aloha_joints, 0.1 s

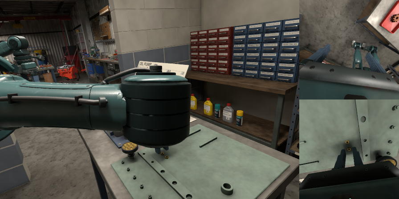R joints 81 69 -94 106 -96 79 -30, 422 -346 27, 0 0 -100, -92 38 0, 22. L joints 101 77 -79 125 105 -106 50, 337 319 214, 0 0 -100, 0 -100 0, 110. Torso joints 404. Base. Camera 11 -631 376, 75 57 -33, 58 -81 -10
[1.757, 1.341, -1.382, 2.174, 1.825, -1.849, 0.874, 1.00, 1.422, 1.204, -1.645, 1.852, -1.679, 1.384, -0.518, 0.20, 0.404, 0.000, 0.000, 0.000]

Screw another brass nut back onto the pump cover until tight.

[1.757, 1.341, -1.382, 2.174, 1.825, -1.849, 0.874, 1.00, 1.398, 1.196, -1.653, 1.841, -1.696, 1.357, -0.516, 0.20, 0.404, 0.000, 0.000, 0.000]
